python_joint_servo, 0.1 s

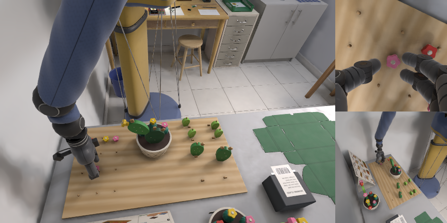R joints 111 64 127 98 34 2 -24, 82 -896 61, 1 0 -100, -69 72 -1, 32, tips 0 -28 176, 15 26 178, -15 26 178. Torso joints 894. Base. Camera 411 -1126 740, -15 65 -75, 96 28 4
arm.servo_j([1.936, 1.121, 2.211, 1.703, 0.594, 0.034, -0.417])
arm.gripper.move(0.032)
arm.move_thumb(0.000, -0.028, 0.176)
arm.move_index(0.015, 0.026, 0.178)
arm.move_middle(-0.015, 0.026, 0.178)
torso.move(0.894)
base.move(0.000, 0.000, 0.000)

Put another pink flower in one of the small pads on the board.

arm.servo_j([1.922, 1.139, 2.248, 1.688, 0.569, 0.035, -0.413])
arm.gripper.move(0.021)
arm.move_thumb(0.000, -0.020, 0.174)
arm.move_index(0.015, 0.019, 0.176)
arm.move_middle(-0.015, 0.020, 0.177)
